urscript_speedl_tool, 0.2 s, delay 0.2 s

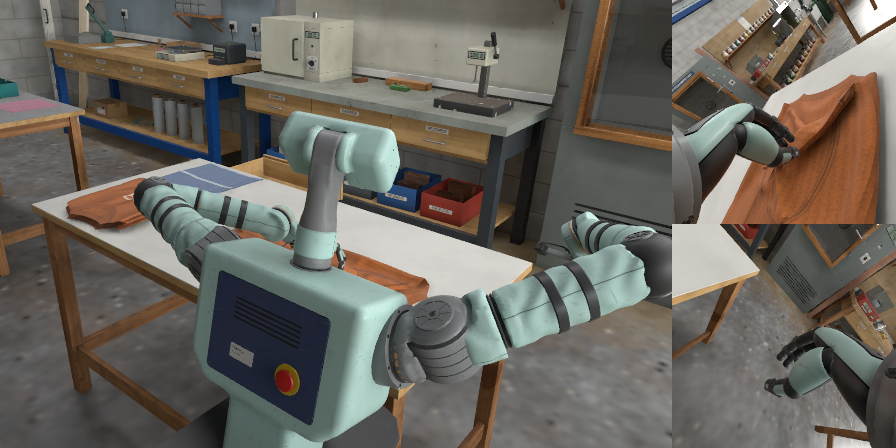R 532 626 1070, -3 100 -4, 63 5 77, 30, tips 12 18 105, 18 61 105, 3 60 105. L 17 705 1301, 28 96 7, -93 29 -23, 7, tips 13 -30 104, 18 -50 106, 4 -50 106. Base. Camera 1575, 1 40 92, 100 -3 0

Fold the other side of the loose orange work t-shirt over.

speedl(in_tool([0.000, 0.000, 0.000, 0.00, 0.00, 0.00]), a=5) # right
rq_move(160) # right
set_thumb([0.000, 0.000, 0.000]) # right
set_index([0.000, 0.000, 0.000]) # right
set_middle([0.000, 0.000, 0.000]) # right
speedl(in_tool([0.003, 0.017, 0.062, 0.00, 0.00, 0.00]), a=5) # left
rq_move(255) # left
set_thumb([-0.002, 0.000, 0.000]) # left
set_index([0.000, 0.003, 0.000]) # left
set_middle([0.000, 0.004, 0.000]) # left
set_base([0.000, 0.000, 0.00])
